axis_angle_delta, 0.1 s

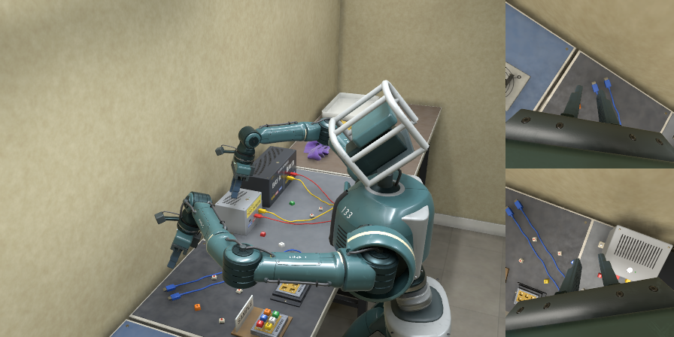R 514 -315 196, 28 10 -95, 33 -94 0, 32. L 611 64 166, 42 4 -91, 11 -99 0, 28. Base. Camera 116 1274 1066, 18 -88 -43, -98 -19 -3

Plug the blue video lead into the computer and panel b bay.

right position: 0.0 0.0 0.0
left position: 0.2 -0.2 -1.0; rotation: 0.00 0.00 1.00 3.0; gripper: 3.2
base: 0.0 0.0 0.0
